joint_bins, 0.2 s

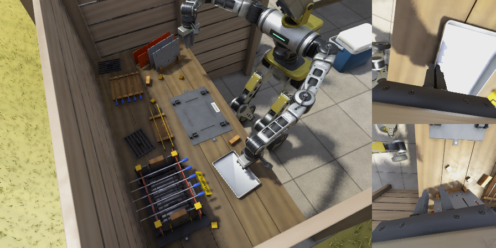R joints 109 65 -92 99 -79 103 -56, 426 -335 208, 0 0 -100, 100 4 0, 26. L joints 82 24 -88 25 -92 84 -94, 613 342 21, -1 0 -100, 100 -9 -1, 2. Torso joints 326. Base. Camera 1090 574 1096, -31 -46 -83, -80 60 -4

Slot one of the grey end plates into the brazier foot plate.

128 128 128 119 126 129 145 61 136 135 128 149 128 137 141 0 128 128 128 128
